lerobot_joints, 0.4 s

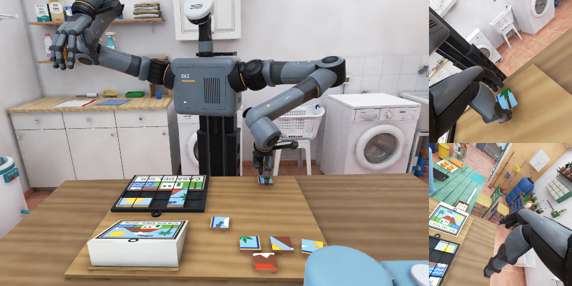R joints 92 79 -52 112 87 -92 55, 562 -200 453, 0 0 -100, 100 0 0, 96, tips 17 -13 122, 29 106 123, 6 107 125, -18 107 121. L joints 49 91 -68 128 115 -88 -122, 325 302 40, 0 0 -100, 97 26 -1, 56, tips 17 -10 124, 27 -83 124, 6 -83 124, -13 -40 67. Torso joints 717. Base. Camera 1251 410 497, -90 -29 -34, -29 96 -3
{"right_j1.pos": 92.4, "right_j2.pos": 79.0, "right_j3.pos": -51.5, "right_j4.pos": 111.6, "right_j5.pos": 87.1, "right_j6.pos": -91.9, "right_j7.pos": 54.8, "right_grip.pos": 100, "right_thumb_x.pos": 16.8, "right_thumb_y.pos": -12.7, "right_thumb_z.pos": 121.9, "right_index_x.pos": 29.1, "right_index_y.pos": 106.0, "right_index_z.pos": 123.5, "right_middle_x.pos": 5.6, "right_middle_y.pos": 107.0, "right_middle_z.pos": 124.6, "right_ring_x.pos": -18.0, "right_ring_y.pos": 106.8, "right_ring_z.pos": 121.1, "left_j1.pos": 49.2, "left_j2.pos": 91.1, "left_j3.pos": -67.6, "left_j4.pos": 127.9, "left_j5.pos": 115.5, "left_j6.pos": -87.8, "left_j7.pos": -121.7, "left_grip.pos": 59, "left_thumb_x.pos": 16.9, "left_thumb_y.pos": -10.4, "left_thumb_z.pos": 123.5, "left_index_x.pos": 26.9, "left_index_y.pos": -83.5, "left_index_z.pos": 124.4, "left_middle_x.pos": 5.6, "left_middle_y.pos": -83.1, "left_middle_z.pos": 124.4, "left_ring_x.pos": -13.1, "left_ring_y.pos": -40.0, "left_ring_z.pos": 66.7, "t1.pos": 716.5, "forward.pos": 0.0, "left.pos": 0.0, "turn_left.pos": 0.0}

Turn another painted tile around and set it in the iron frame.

{"right_j1.pos": 92.5, "right_j2.pos": 78.8, "right_j3.pos": -51.6, "right_j4.pos": 111.5, "right_j5.pos": 87.0, "right_j6.pos": -91.9, "right_j7.pos": 54.8, "right_grip.pos": 100, "right_thumb_x.pos": 16.8, "right_thumb_y.pos": -12.7, "right_thumb_z.pos": 121.9, "right_index_x.pos": 29.1, "right_index_y.pos": 105.9, "right_index_z.pos": 123.5, "right_middle_x.pos": 5.6, "right_middle_y.pos": 107.0, "right_middle_z.pos": 124.6, "right_ring_x.pos": -18.0, "right_ring_y.pos": 106.8, "right_ring_z.pos": 121.1, "left_j1.pos": 48.0, "left_j2.pos": 89.5, "left_j3.pos": -68.5, "left_j4.pos": 126.8, "left_j5.pos": 113.4, "left_j6.pos": -86.9, "left_j7.pos": -122.3, "left_grip.pos": 36, "left_thumb_x.pos": 17.0, "left_thumb_y.pos": -16.9, "left_thumb_z.pos": 123.5, "left_index_x.pos": 26.8, "left_index_y.pos": -76.9, "left_index_z.pos": 124.4, "left_middle_x.pos": 5.6, "left_middle_y.pos": -77.3, "left_middle_z.pos": 124.4, "left_ring_x.pos": -13.1, "left_ring_y.pos": -40.5, "left_ring_z.pos": 67.1, "t1.pos": 716.5, "forward.pos": 0.0, "left.pos": 0.0, "turn_left.pos": 0.0}
